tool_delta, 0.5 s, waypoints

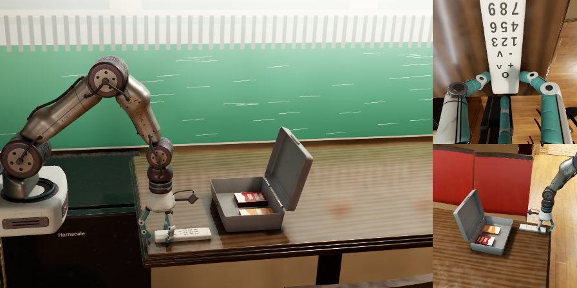R -123 792 1423, 1 100 0, -36 0 -93, 50, tips 0 -31 124, 27 16 124, -29 17 123. Camera 1830, 1 35 94, 100 -3 0

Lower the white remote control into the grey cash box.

R504498478500500500485t500507498i491495497m500499500
